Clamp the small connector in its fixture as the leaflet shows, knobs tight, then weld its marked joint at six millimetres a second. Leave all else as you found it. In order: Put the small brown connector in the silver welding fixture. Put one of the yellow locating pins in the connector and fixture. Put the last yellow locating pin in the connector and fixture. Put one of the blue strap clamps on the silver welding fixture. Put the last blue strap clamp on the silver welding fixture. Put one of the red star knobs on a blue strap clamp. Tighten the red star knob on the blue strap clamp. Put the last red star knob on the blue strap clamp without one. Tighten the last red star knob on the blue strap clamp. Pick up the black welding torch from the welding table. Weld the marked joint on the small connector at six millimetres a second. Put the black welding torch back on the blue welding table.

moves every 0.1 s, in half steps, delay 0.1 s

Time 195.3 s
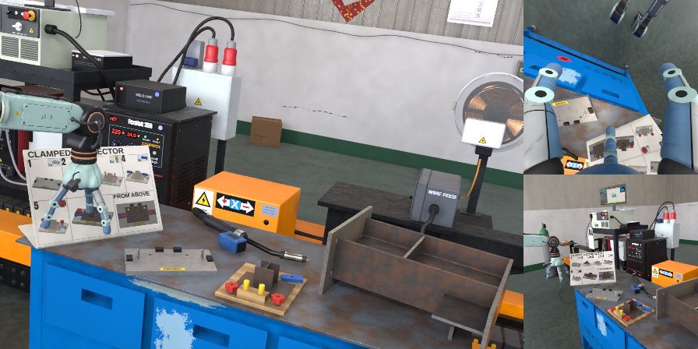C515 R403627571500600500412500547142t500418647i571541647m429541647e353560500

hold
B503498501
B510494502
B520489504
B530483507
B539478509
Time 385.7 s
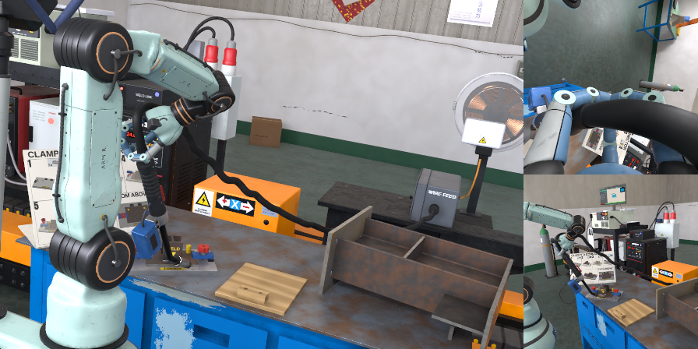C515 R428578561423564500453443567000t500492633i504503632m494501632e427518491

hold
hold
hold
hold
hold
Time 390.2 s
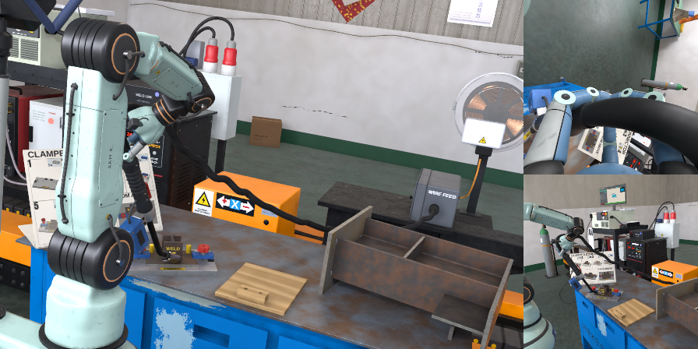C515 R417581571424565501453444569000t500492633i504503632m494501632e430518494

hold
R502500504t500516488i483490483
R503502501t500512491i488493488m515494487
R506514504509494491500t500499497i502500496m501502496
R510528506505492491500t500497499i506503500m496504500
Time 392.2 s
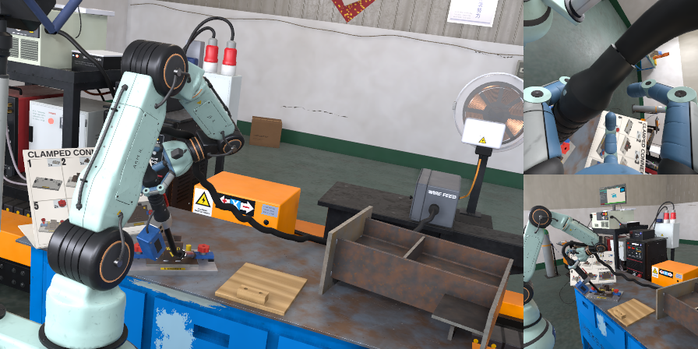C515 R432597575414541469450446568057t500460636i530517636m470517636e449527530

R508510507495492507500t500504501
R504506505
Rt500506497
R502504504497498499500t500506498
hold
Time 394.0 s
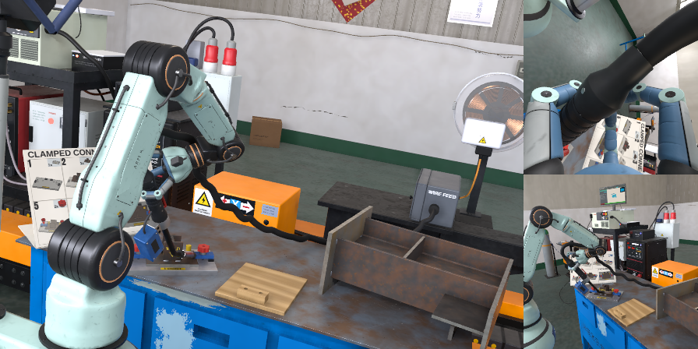C515 R431600575414543473451442565015t500478632i511506626m489506626e449526528

Ri492495496m509495496
Rt500512493i493496497m507496497
Rt500511495i490496496m509497496
R501502502499500498500t500510496i489496495m510497495
Rt500509496i489495494m512497494
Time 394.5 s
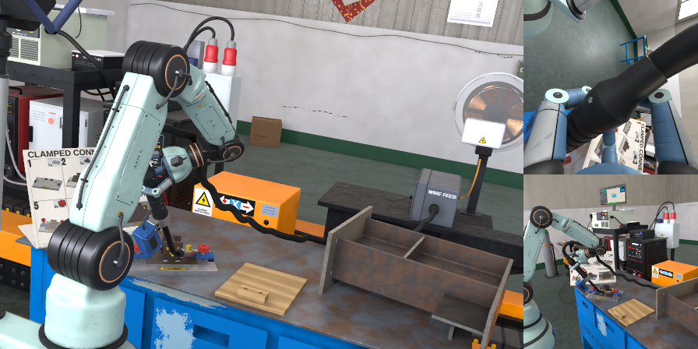C515 R431600575414543473451442565000t500489628i506502626m493501626e449526528

Rt500510496i489495493m512496493
Rt500510495i488494492m513495492
Rt500511495i488494491m514495491
Rt500511493i487493489m514494489
Rt500511493i486493489m515494488
Rt500512493i486492488
hold
Rm516493487
Rt500512492i485492487
hold
Ri485491487
hold
Ri485491486m517493486
Rt500513491
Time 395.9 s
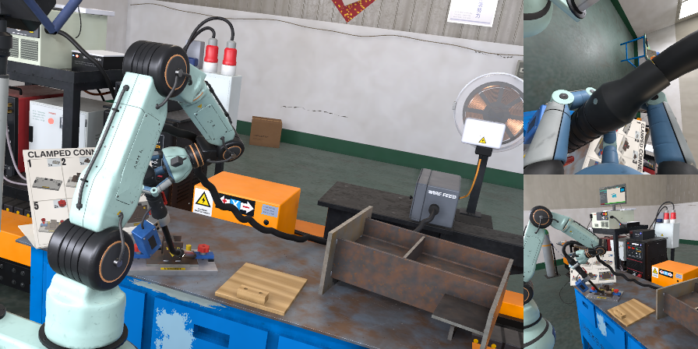C515 R431600575414543474451442565000t500492631i505503630m494501631e449526528

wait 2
R501500502504502494500m517492485
R499500503510506488500i484491486
R498500501513508489500
R498500501513510489500
R498500501512510488500
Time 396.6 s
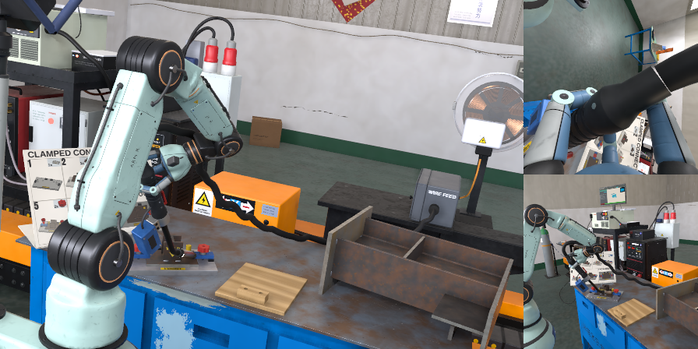C515 R431600575416552484451439562000t500492631i505503631m494501631e446523522

R499500503514508487500
R499500503514508487500
R499502503513510489500
R499502503513510489500
R500502504514508487500
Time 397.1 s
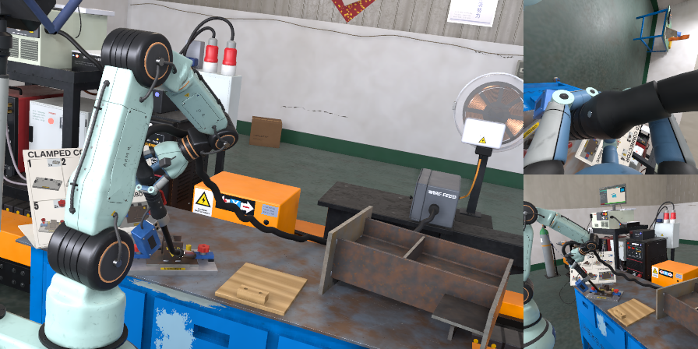C515 R430600576421561498450437559000t500492631i505502631m494501631e441520513

R500502504514508487500
R498500505514508488500
R499498503514508488500
R500496500514508488500
R500490496511504490500
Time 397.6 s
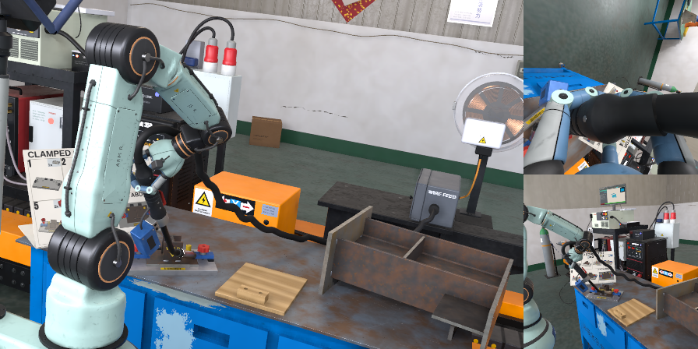C515 R430600576426567510449435557000t500490632i504502631m493500631e436518505

R501480488i485492485
R500474482508500494500
R498474479
R502464477
R504466480
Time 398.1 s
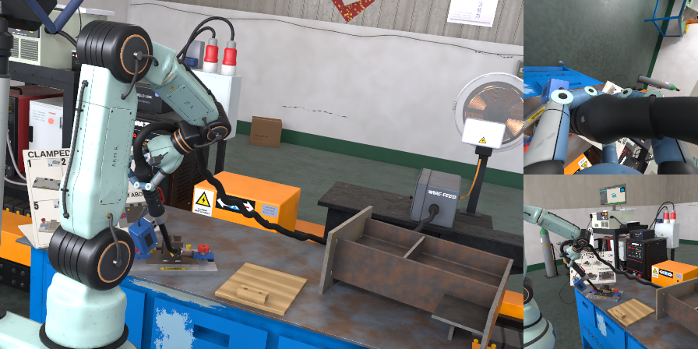C515 R430595572425566510450435557000t500489632i504501631m493500631e433518500

R502474486
R499484489
R498488492
R499490494
hold
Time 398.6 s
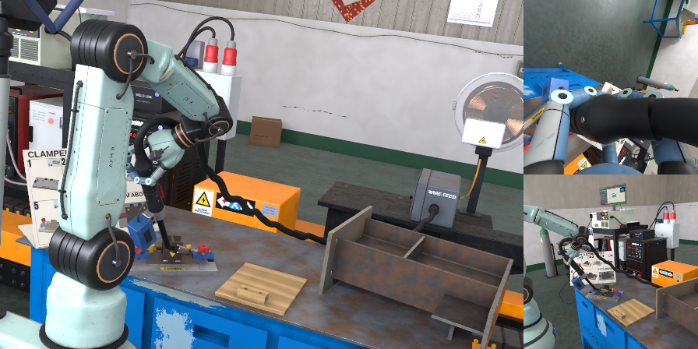C515 R430593571425565509450435557000t500489632i504501631m493500631e432518499

hold
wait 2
R507490488508498489500
R515488477508494489500
R518486473508494489500
R518488473508494489500
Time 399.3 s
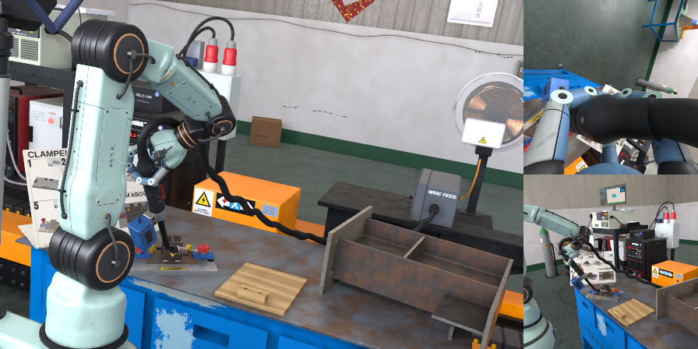C515 R433592568424565506448435556000t500489632i504501631m493500631e433518499

R516488474508494489500
R517488476508494489500
R518486478508492489500
R518488478508490489500
R516488483507490492500
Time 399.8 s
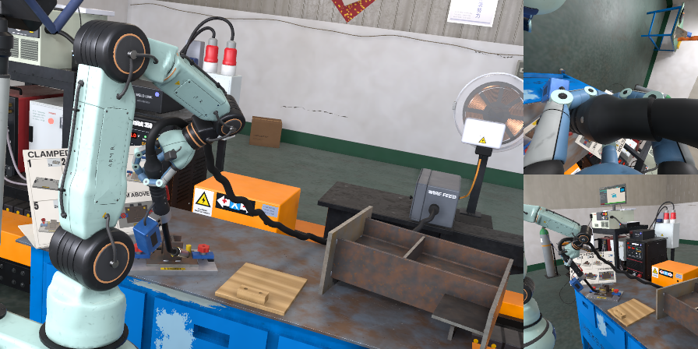C515 R437591562424565499444436552000t500489632i504501631m493500631e434518500

R515488486507488492500
R515490486508488489500
R517490485508486489500
R518488487507486492500
R516488488507488492500
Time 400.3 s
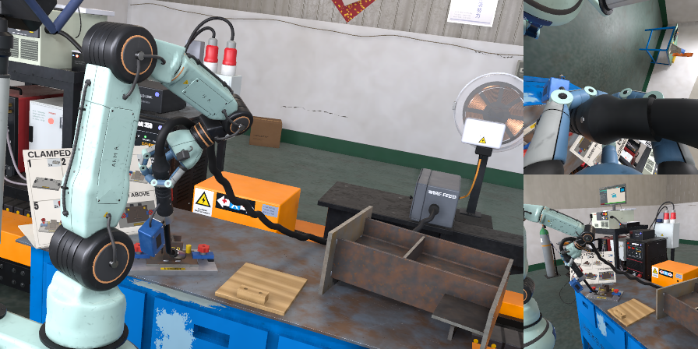C515 R442590559425564487438436546000t500489632i504501631m493500631e437518504

R511490490507490492500
R507490492
R502492495510498493500
R500492496
hold
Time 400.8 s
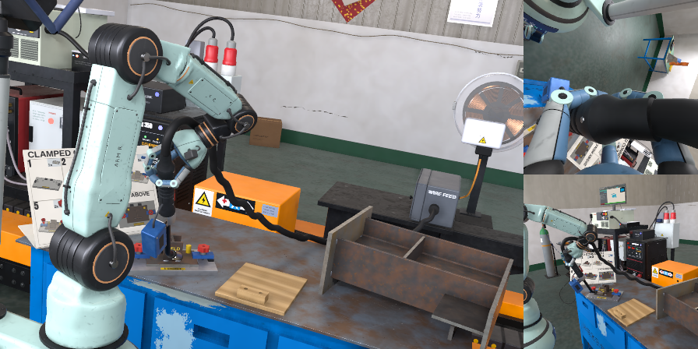C515 R443590558425564484436437544000t500489632i504501631m493500631e438519505

hold
hold
hold
hold
R498496501
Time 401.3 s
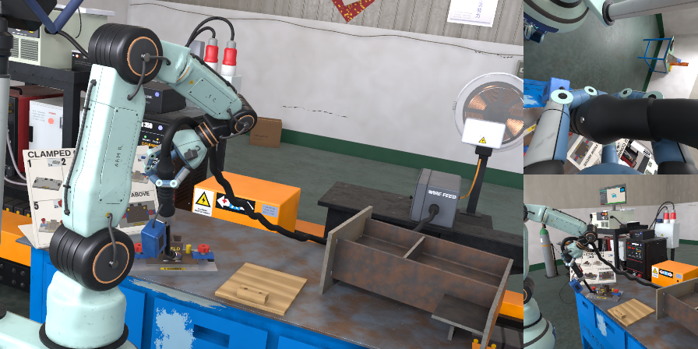C515 R443590558425564484436437544000t500489632i504501631m493500631e438519505

R496502506
R496506511
R495506512
R494504510
R495504507
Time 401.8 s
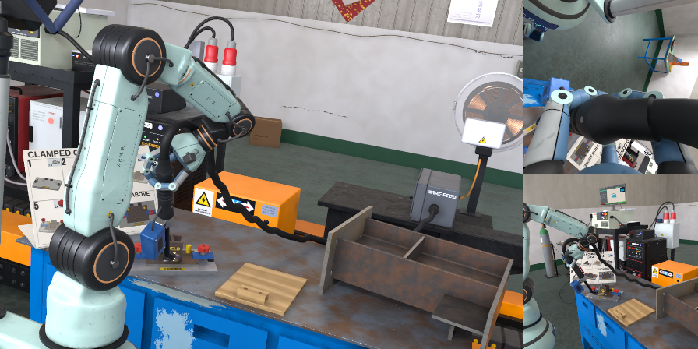C515 R442593561425564484436437543000t500489632i504501631m493500631e439519508

R498504505
R500502504
R498502505
R497502504
R499500503
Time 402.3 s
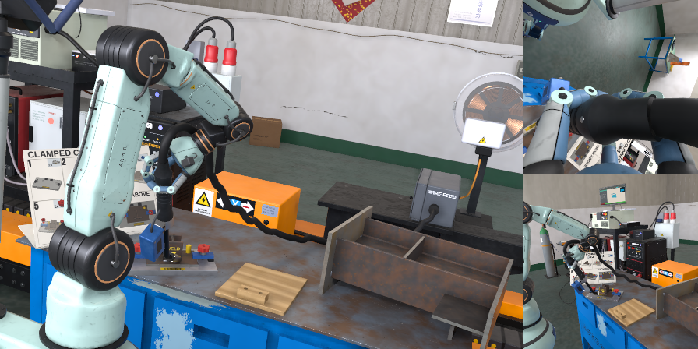C515 R442596563426565484436437543000t500490632i504502631m493500631e440519509

R500500504
R500500504
hold
hold
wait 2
R497500508500498500500t500514491i487493487m516494487
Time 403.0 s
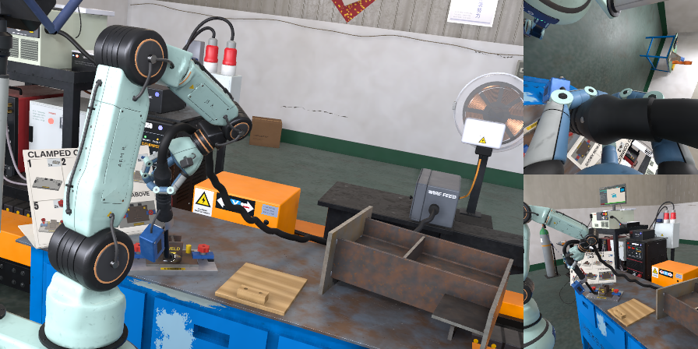C515 R441596563426566485436437543000t500490632i504502631m493500631e440519509

R496494511493500504500t500508496i495498494m508499494
R498490514488502508500t500500499i504503500m498504500
R496488515487502509500t500495501i509505502m494507502
R493492517484500508500t500492501i511507502m492507502
R486498520481500507500i508505502
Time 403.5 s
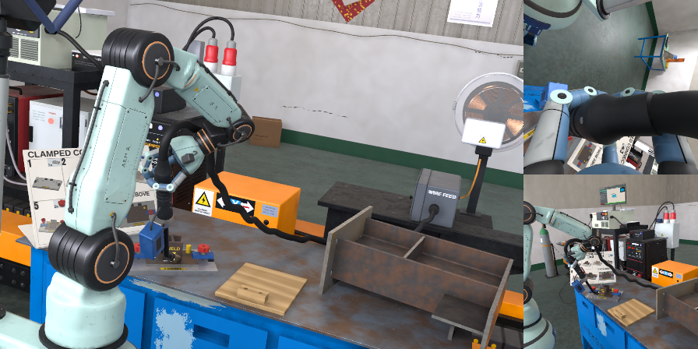C515 R440593565421557480441438552011t500484633i511506632m489505632e444521515

R482508527479500508500t500490500i509506500m491506500
R480514532479500508500t500494499i505503500m495504500
R480518532479498508500t500485498i511506500m488507500
R479520530479496508500t500494498i505502500m495503500
R479522526482494509500t500488500i511506503m489506503
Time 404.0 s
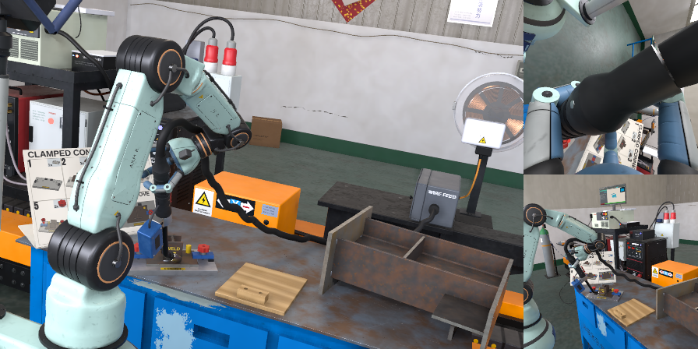C515 R436595571417548471446443562038t500468633i521512632m479512633e448525525

R482522522482494509500i508505504m492505504
R488518517486494507500t500494502i507504504
R492512511t500499502m496502502
R495506507496498502500t500502502
R497504504t500504501
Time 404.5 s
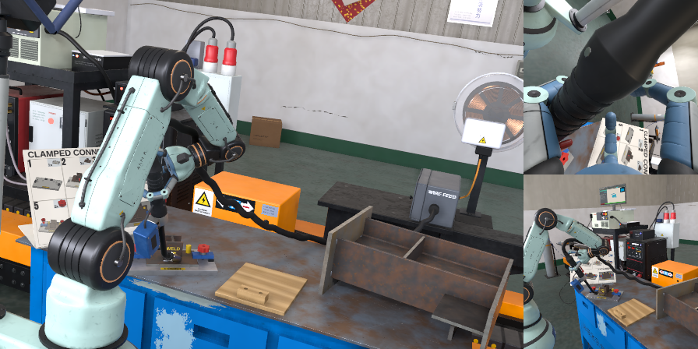C515 R432599575415539464448446566060t500457636i530517637m469518637e451528533

Rt500506499
Rt500506499
Rt500505500
Rt500505500
Rt500505500
Rt500505500
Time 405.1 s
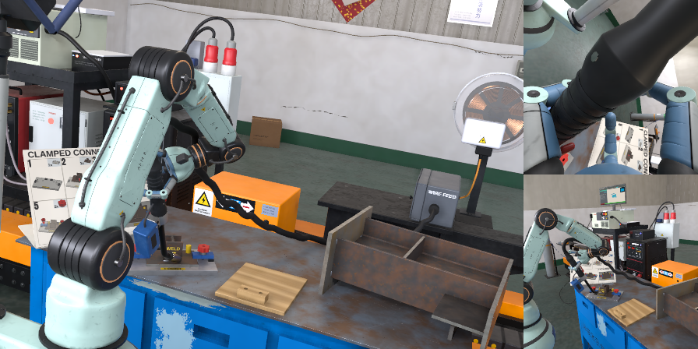C515 R432599575415538464448446566056t500464637i531517637m469518637e451529533

hold
Rt500504500
Rt500500501
Rt500503502i499500503m501500503
Rt500522507i499501510m506497511
Rt500542506i492499516m512493516
Rt500558496i484495514m515491515
Rt500553486i482494509m512492508
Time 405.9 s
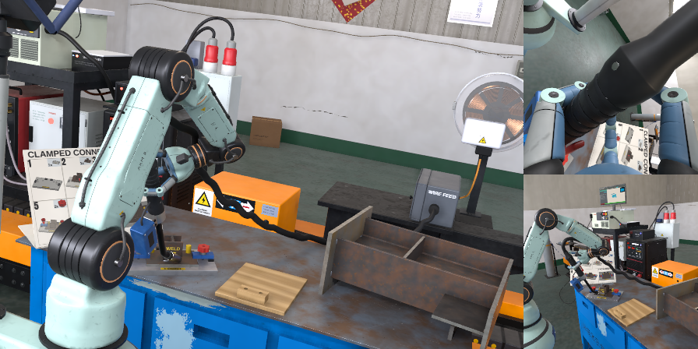C515 R432599575415538464448446566038t500486648i529521650m473515651e451529533

Rt500543482i486487503m508495502
Rt500546475i489483501m504497500
Rt500543479i480469497m512492496
Rt500530486i448446463m554467448
Rt500522485i445439407m550470388
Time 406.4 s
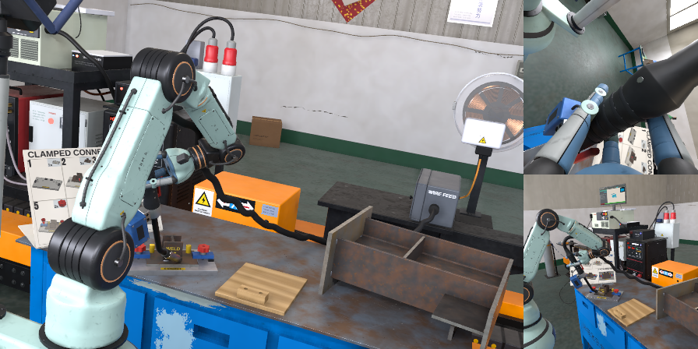C515 R433599575415536463448449568034t500487655i516539653m484511655e451529534

Rt500514483i482461374m512490369
Rt500512485i512485384m490503387
Rt500506490i530506416
Rt500503493i533515424m464528439
Rt500501495i537519424m458530440
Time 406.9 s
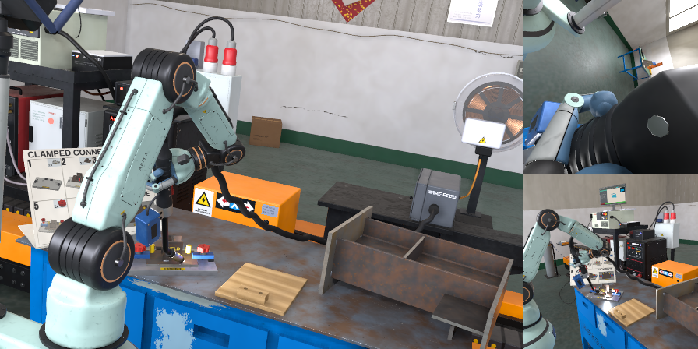C515 R433599575415536462448447567033t500497639i472488597m532476581e451530535

Rt500502494i544524424m451533440
Ri542523423m451534438
R502494499t500504496i543525424m452532438
R505484496t500503498i540523423m449533439
R508476494t500503499i542526424m451531438
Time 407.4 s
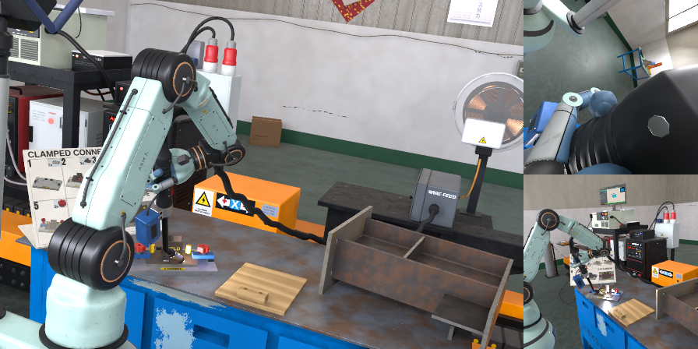C515 R433599575414535462448447567033t500497634i472487596m533476580e451530534

R505480493t500504499i540525424m449532439
Rt500503500i542525424m450532439
Rt500505500i541527424m450530438
Rt500504500i542527424m447531439
Rt500505500i541528424m449530439
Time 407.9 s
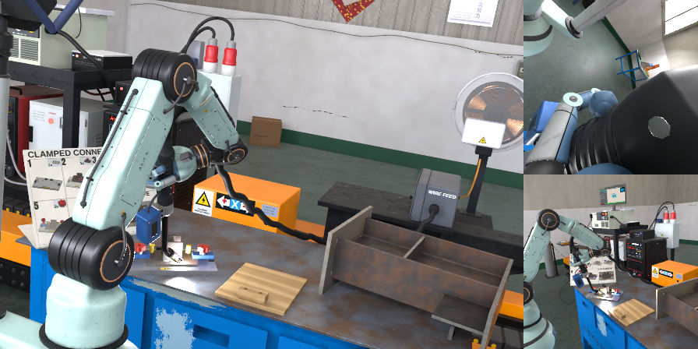C515 R434597575414533461449447568033t500497636i472487597m533476580e452530535

Rt500506499m447530439
Ri541529425m448530439
Ri539528422m449528439
R496492497t500507497i539528425m446529440
Ri537528424m448527439
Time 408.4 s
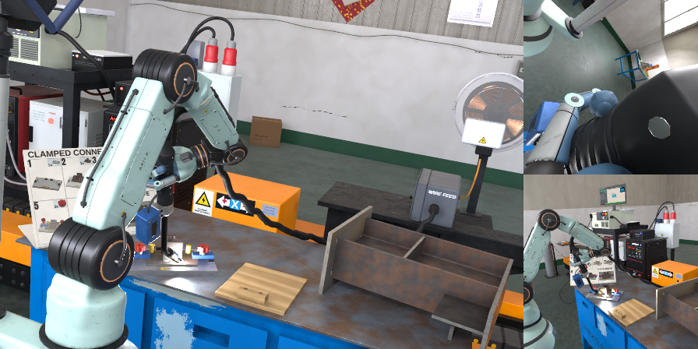C515 R433597575414533461449447568033t500498638i473487596m533476580e452530535

R496494497t500508497i539528426m446528440
Rt500508497i539530424m447528439
Rt500509496i539530425m446528440
R496492497t500509495i536530425m447527440
R496492495t500511493i537531426m447525439
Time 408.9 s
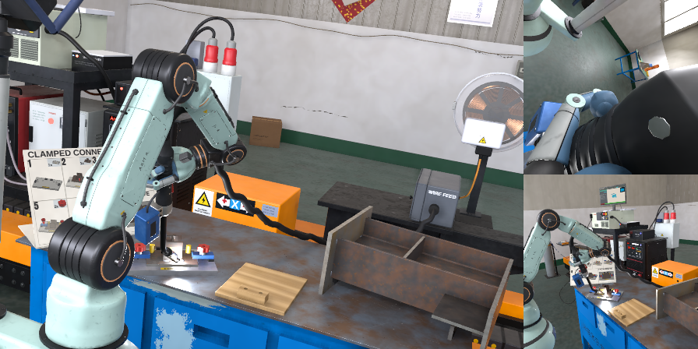C515 R433597575414533461449447568032t500499638i473487596m533476580e452530535

Rt500511494i537531424
R498492496t500511494i535530425m445526441
R496492497t500511494i539531426m447524440
Ri536531425m445526441
R497494495i538531425m447524440
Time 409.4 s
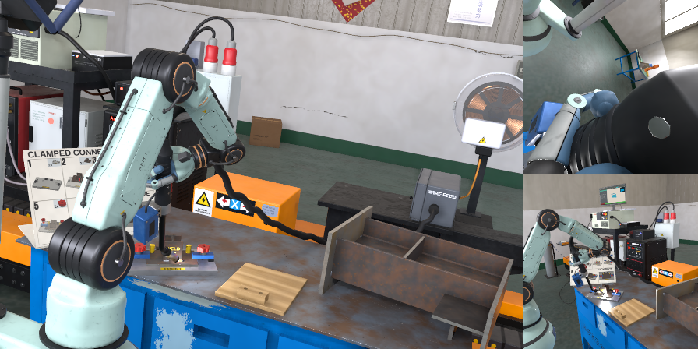C515 R432597574414533461449447568032t500501636i473487596m533477580e451529534

R497494495t500510494i538532426m447526441
Rt500510494i539532426m445526441
R496492497t500509496i536531424m447524440
R496492495t500509496i537531426m445527441
Ri538531426m446526441
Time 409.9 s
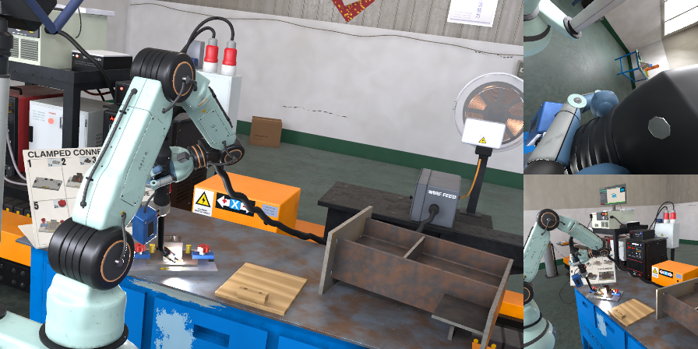C515 R432597574414533461449447568032t500502636i473487596m533477580e451529534

R497492495i538532425m445526440
Ri538531426m446525439
R496492495i537531425m445527441
Ri538531426m447526441
R496494495i537530426m445525440
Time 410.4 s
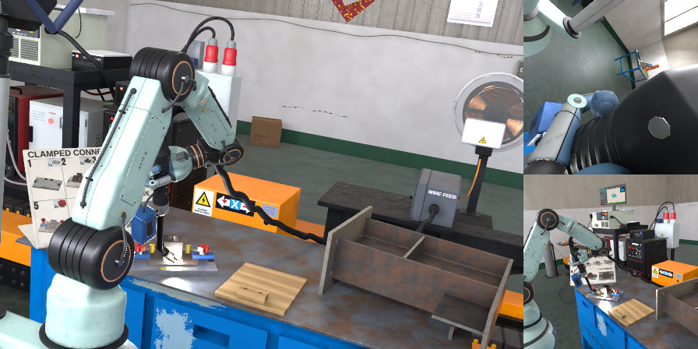C515 R431597574414533461449447568033t500502636i473487596m533477580e450529534

Ri536530425m447524439
R498492496t500511493m448525439
R498492496t500511494i538532426m446525439
R496492495i539531426m445526441
Ri536530425m447525440
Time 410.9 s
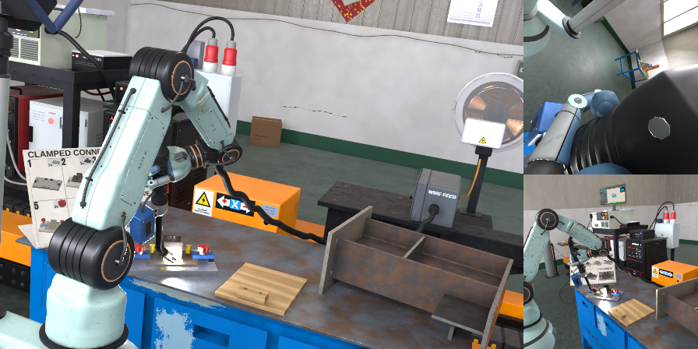C515 R430597574414533460449447568032t500501636i473488596m533477580e450529534

R497492495t500510494i537531426m445526440
R497492495i536530423m445527441
Rt500510494i538531425m447524440
R496492495t500510494i536531423m445526441
Rt500508496i538531426m447525439
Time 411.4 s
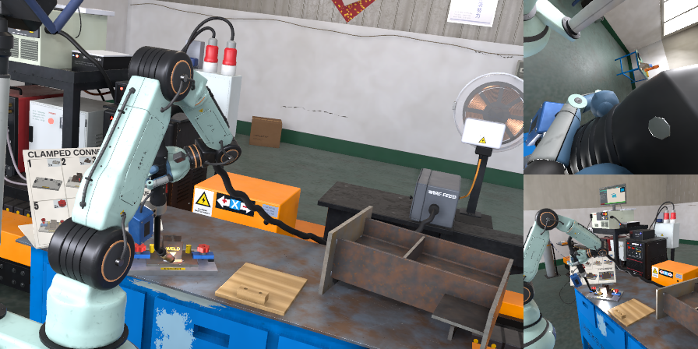C515 R429597573414532460449447568033t500503635i473488596m533477580e450529533

Rt500508496i538530425m445526440
R498492496m446525441
R496492495i536531425m445526441
Ri536530425m447525440
R496492495i538530425m445526440
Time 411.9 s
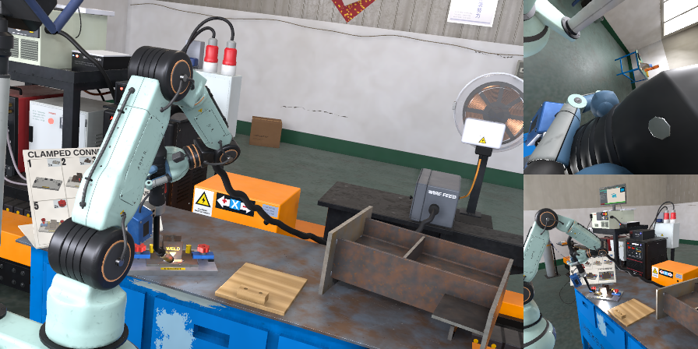C515 R429597573414532460449447568033t500503635i473488596m533477580e450528533

Ri538531426m445527441
R497492495i538532425m447524440
R497492495t500511493i536530425m445526441
R496492495t500511494i535530424m447525439
Rt500510495i536530426m445526440
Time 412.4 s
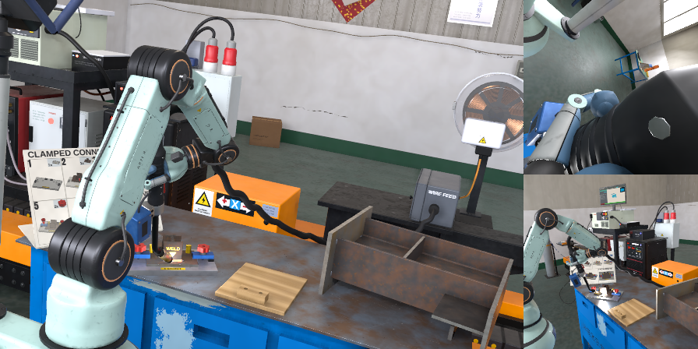C515 R428597573414532460449447568032t500502636i473488596m533477580e449528533

R496492495t500510495i538532426m446525441
Ri536530425m445526441
R497492495t500510494i538531425m447525440
R496492495i538531426m445526440
R496492495t500510494m445527441
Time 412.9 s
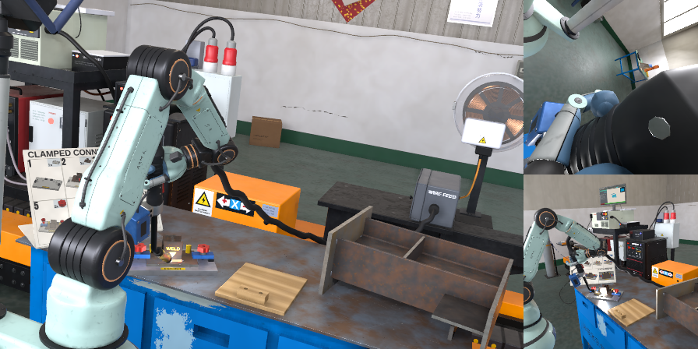C515 R428597573414532460449448568032t500502636i473488596m533477580e449528533

Rt500508496i536531424m446524440
R497492495t500508496i537531426m445526441
R496492495i538531426m447525439
Rm445526440
R496492495m446525441
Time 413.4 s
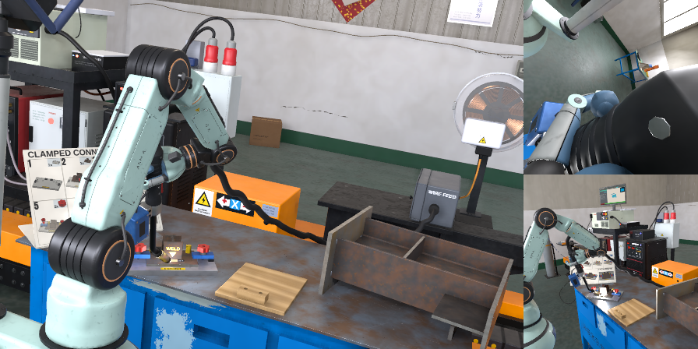C515 R427597572414532460449447568033t500503636i473488596m533477580e449528532

Ri536531425m445526441
R496492495i538531426m447525440
Ri537530426m445526440
Rt500511494i536530426m445527441
R497494495t500511494i538532426m446524440
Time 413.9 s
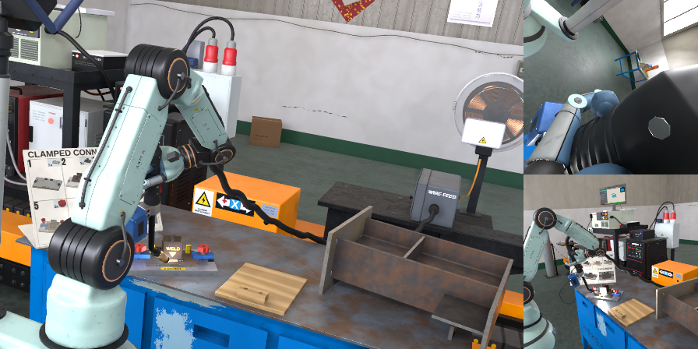C515 R426597572414532460449447568032t500501636i473488596m533477580e448528532

R496494495i536530425m445526441
R496492495t500510494i538531425
Rt500509495i538531426m445525440
R497492495t500510494m445526440
R497492495i536530424m445526441
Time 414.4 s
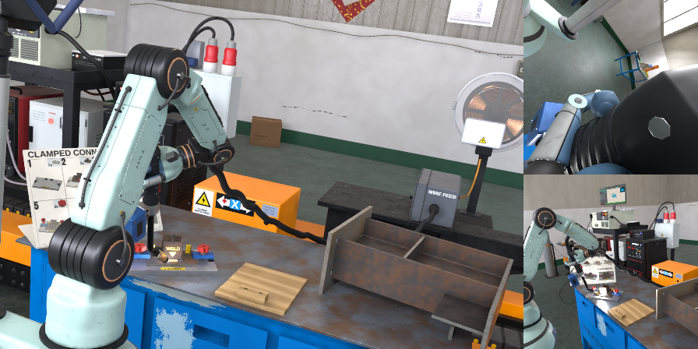C515 R425597572414532460449447568032t500502636i473488596m533477580e448528532

R496492495i537531426m445526440
R496492495t500508496i538531426m445525441
Ri537532426m445527441
R497492495i538530426m445525440
R497494495i536531425m445526440
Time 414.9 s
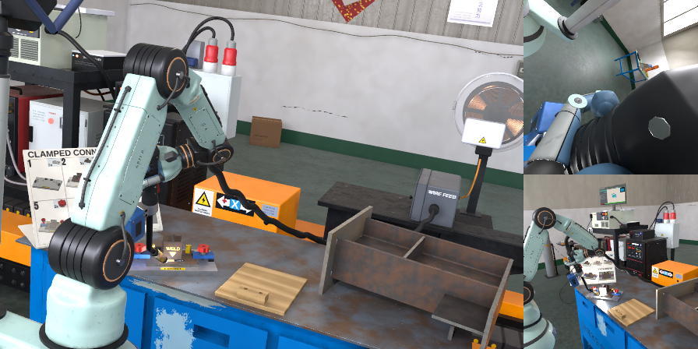C515 R425597572414532460449447568033t500503636i473488596m533477580e448527532

R496494495i538531426m445526441
R496492495i537530426m445526440
R496494495i536530425m445525441
R496506500m445527441
R496512502i538532426m445525440
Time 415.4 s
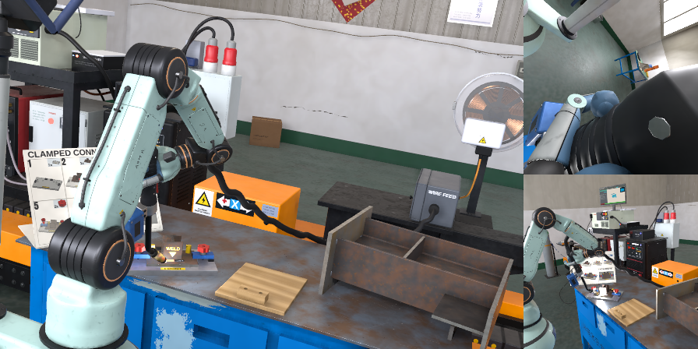C515 R424598572414532460449447568032t500502636i473488596m534477580e448527532

R498508501t500510494i536531425m445526440
R498502501t500509495i536530426m444526441
Rt500509495m445526440
Ri536530423m444525441
Ri536531426m444526441
